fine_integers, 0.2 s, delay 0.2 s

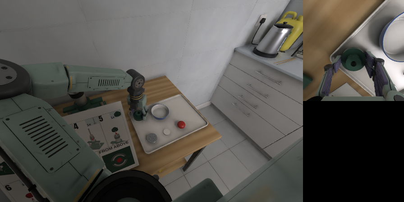R 630 -154 24, 0 0 -100, -71 -71 0, 64. Base. Head -26 47. Camera 227 -36 574, 61 -31 -73, -45 -90 0
62972,-15406,2385,-29024,11998,-24,6372,0,0,0,-4617,8156

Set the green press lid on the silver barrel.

63154,-15056,5175,-29450,10911,-27,5403,6,2,0,-4588,8146
